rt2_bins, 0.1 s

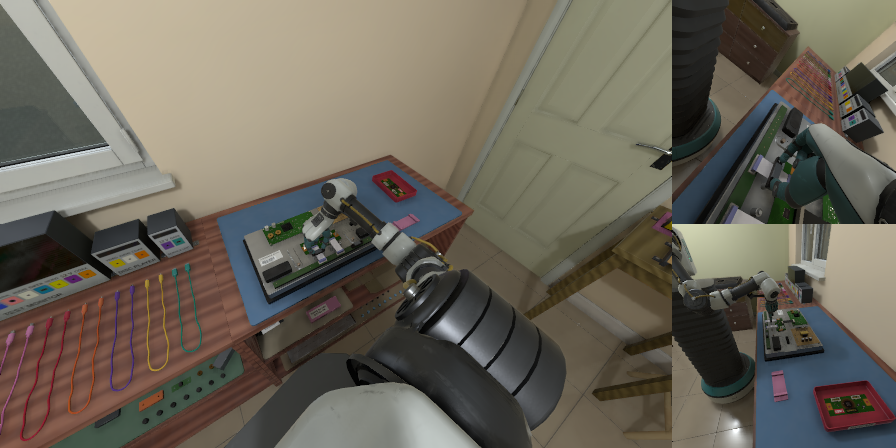R 423 -359 99, 0 1 -100, 26 97 0, 14, tips 15 26 124, 15 66 125, 7 44 74, -10 40 66, -21 40 59. Base. Head -46 46. Camera 51 -63 713, 48 -50 -72, -72 -70 0

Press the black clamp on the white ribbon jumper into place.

0 127 127 126 128 128 128 224 128 124 129 126 133 129 127 128 129 128 129 129 128 128 128 128 128 128 128 128
